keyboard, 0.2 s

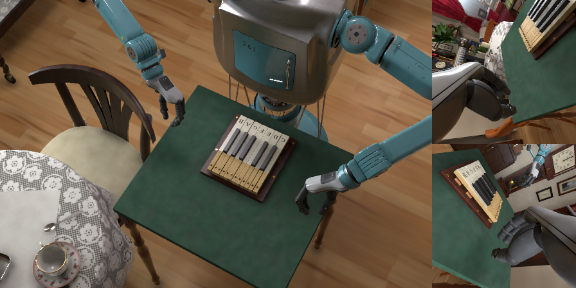R -195 1485 920, -11 92 -37, 78 -15 -61, 22, tips 15 28 125, 21 65 126, 4 66 125. L 195 1453 612, -13 91 -39, 98 6 -18, 22, tips 15 -28 125, 21 -65 126, 4 -66 125. Base. Camera 2406, -4 87 49, 100 4 0

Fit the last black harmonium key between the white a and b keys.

esc
